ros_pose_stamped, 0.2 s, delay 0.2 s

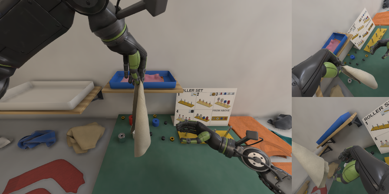R 392 -147 267, 1 99 -16, 100 1 9, 49, tips 15 15 124, 21 79 125, 4 79 125, -13 79 122, -28 82 109. L 405 26 486, 4 0 -100, -90 43 -3, 0, tips 14 -50 122, 23 -53 127, 3 -47 125, -13 -47 122, -27 -49 109. Base. Head 0 32. Camera 111 -1 612, 85 0 -52, 0 -100 0
right_pose: {position: {x: 0.3919, y: -0.1467, z: 0.2669}, orientation: {x: -0.516, y: -0.561, z: -0.480, w: 0.436}}
right_gripper: {position: 0.0486}
right_thumb: {thumb_x: 0.0146, thumb_y: 0.0151, thumb_z: 0.1244}
right_index: {index_x: 0.0212, index_y: 0.0786, index_z: 0.1253}
right_middle: {middle_x: 0.0040, middle_y: 0.0787, middle_z: 0.1252}
right_ring: {ring_x: -0.0126, ring_y: 0.0792, ring_z: 0.1217}
right_little: {little_x: -0.0278, little_y: 0.0816, little_z: 0.1094}
left_pose: {position: {x: 0.4052, y: 0.0262, z: 0.4859}, orientation: {x: -0.532, y: 0.846, z: -0.012, w: 0.014}}
left_gripper: {position: 0.0000}
left_thumb: {thumb_x: 0.0142, thumb_y: -0.0502, thumb_z: 0.1216}
left_index: {index_x: 0.0232, index_y: -0.0534, index_z: 0.1266}
left_middle: {middle_x: 0.0031, middle_y: -0.0468, middle_z: 0.1254}
left_ring: {ring_x: -0.0126, ring_y: -0.0472, ring_z: 0.1218}
left_little: {little_x: -0.0275, little_y: -0.0491, little_z: 0.1092}
base: {forward: 0.0000, left: 0.0000, turn_left: 0.000}
head: {pan: 0.003, tilt: 0.550}

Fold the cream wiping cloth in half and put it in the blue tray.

right_pose: {position: {x: 0.3884, y: -0.1487, z: 0.2596}, orientation: {x: -0.516, y: -0.556, z: -0.480, w: 0.441}}
right_thumb: {thumb_x: 0.0147, thumb_y: 0.0156, thumb_z: 0.1244}
right_index: {index_x: 0.0211, index_y: 0.0780, index_z: 0.1253}
right_middle: {middle_x: 0.0040, middle_y: 0.0780, middle_z: 0.1252}
right_ring: {ring_x: -0.0125, ring_y: 0.0786, ring_z: 0.1217}
right_little: {little_x: -0.0276, little_y: 0.0809, little_z: 0.1094}
left_pose: {position: {x: 0.4060, y: 0.0219, z: 0.4797}, orientation: {x: -0.407, y: 0.913, z: -0.009, w: 0.013}}
left_thumb: {thumb_x: 0.0213, thumb_y: -0.0843, thumb_z: 0.0982}
left_index: {index_x: 0.0174, index_y: -0.0234, index_z: 0.1110}
left_middle: {middle_x: 0.0057, middle_y: -0.0341, middle_z: 0.1178}
left_ring: {ring_x: -0.0126, ring_y: -0.0478, ring_z: 0.1218}
left_little: {little_x: -0.0279, little_y: -0.0497, little_z: 0.1092}
base: {forward: 0.0001, left: 0.0000, turn_left: 0.000}
head: {pan: 0.006, tilt: 0.551}
